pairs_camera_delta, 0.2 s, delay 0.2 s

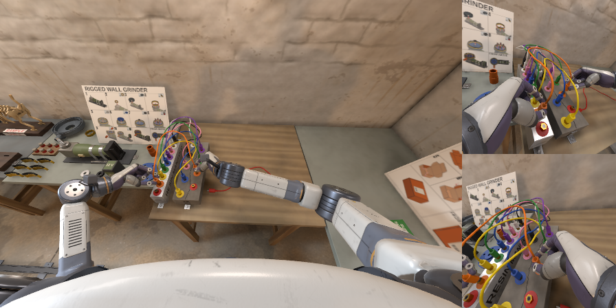R -148 56 660, -75 40 52, 5 -77 64, 2, tips 15 35 124, 16 60 125, 6 45 63, -10 43 56, -22 42 51. L -303 102 611, 79 38 48, -3 81 -59, 2, tips 16 -34 124, 22 -57 125, 7 -45 62, -10 -43 56, -22 -42 51. Base. Head 0 52. Camera 655, 0 -62 -78

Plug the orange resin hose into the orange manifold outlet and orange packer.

R: position x=+0 y=+1 z=+1 rotation rx=+2.5 ry=-0.3 rz=-0.4 grip=-2 thumb thumb_x=+2 thumb_y=+20 thumb_z=-7 index index_x=+4 index_y=-21 index_z=-9 middle middle_x=+0 middle_y=+0 middle_z=+0 ring ring_x=+0 ring_y=+0 ring_z=+0 little little_x=+0 little_y=+0 little_z=+0 | L: position x=+1 y=-1 z=+0 rotation rx=+0.2 ry=+0.0 rz=-0.1 grip=-2 thumb thumb_x=+2 thumb_y=-20 thumb_z=-7 index index_x=-2 index_y=+18 index_z=-9 middle middle_x=+0 middle_y=+0 middle_z=+0 ring ring_x=+0 ring_y=+0 ring_z=+0 little little_x=+0 little_y=+0 little_z=+0 | base forward=+0 left=+0 turn_left=+0.0 | head pan=-0.1 tilt=+0.0
